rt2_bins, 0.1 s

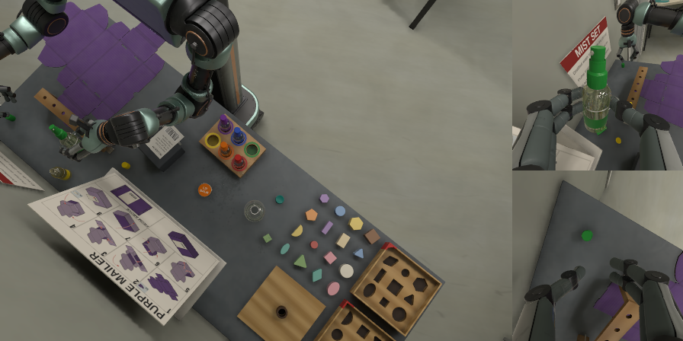R 562 -341 101, 0 0 -100, -87 -49 0, 34, tips 0 -26 146, 12 25 146, -12 25 146. L 480 66 359, 52 -66 -54, -85 -43 -30, 31, tips 0 22 144, 12 -26 147, -12 -26 147. Base. Camera 362 596 1303, -13 -10 -99, -63 78 0

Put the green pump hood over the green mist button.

0 129 128 128 128 128 128 185 128 128 128 128 128 128 128 128 128 129 128 128 128 128 128 224 128 128 128 128 128 128 128 128 128 128 128 128
